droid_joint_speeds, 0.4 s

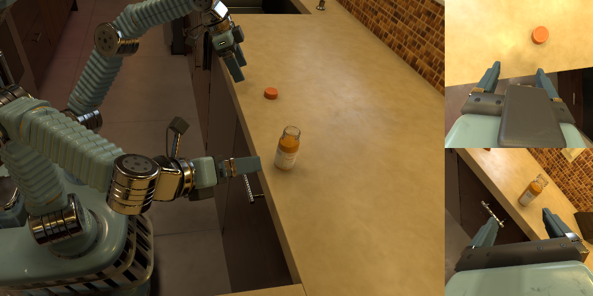R joints 77 -23 36 99 67 69 50, 481 -332 965, 84 41 -36, 54 -51 67, 94. L joints -32 29 6 44 -27 89 12, 569 46 963, 46 -15 -88, -28 -96 1, 76. Torso joints 242. Camera 345 -772 1441, 17 71 -68, 98 -17 7

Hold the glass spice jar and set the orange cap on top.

[0.05, -0.01, 0.16, 0.20, 0.56, -0.31, 0.94, 0.00, -0.08, 0.18, 0.05, -0.17, -0.05, -0.29, -0.07, 0.19, 0.003]
